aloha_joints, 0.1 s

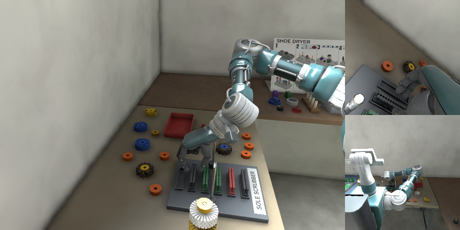R joints 104 31 -106 118 57 -79 98, 512 -7 74, 3 0 -100, 100 -7 3, 25, tips 15 27 125, 24 67 126, 6 67 125, -10 41 65, -21 39 58. Torso joints 591. Base. Camera 501 574 538, 12 -88 -45, -99 -14 1
[1.811, 0.534, -1.857, 2.067, 0.989, -1.379, 1.710, 0.26, 0.015, 0.027, 0.125, 0.024, 0.067, 0.126, 0.006, 0.067, 0.125, -0.010, 0.041, 0.065, -0.021, 0.039, 0.058, 0.591, 0.000, 0.000, 0.000]

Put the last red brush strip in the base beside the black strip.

[1.819, 0.549, -1.854, 2.067, 0.996, -1.374, 1.693, 0.32, 0.015, 0.023, 0.125, 0.023, 0.071, 0.126, 0.007, 0.071, 0.125, -0.010, 0.041, 0.065, -0.021, 0.039, 0.058, 0.591, 0.000, 0.000, 0.000]
